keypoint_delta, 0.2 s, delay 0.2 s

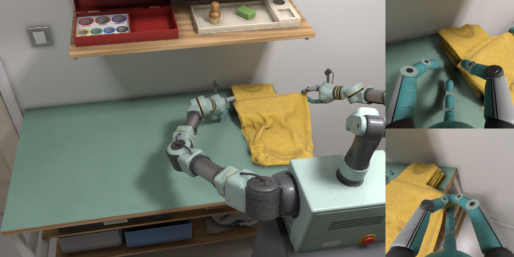R 520 1132 1389, -66 47 59, 69 69 22, 0, tips 0 -4 148, 5 4 148, -10 7 148. L 160 1149 1329, 52 51 69, 76 -64 -10, 50, tips 0 34 146, 28 -17 147, -29 -17 147. Base. Camera 1993, 1 70 71, 100 -1 0

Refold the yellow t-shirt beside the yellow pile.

R500500500474474492527527509t500529479i469481470m534479471 L511501504504497500498503501t500500500i501499500m500500500 B500500500
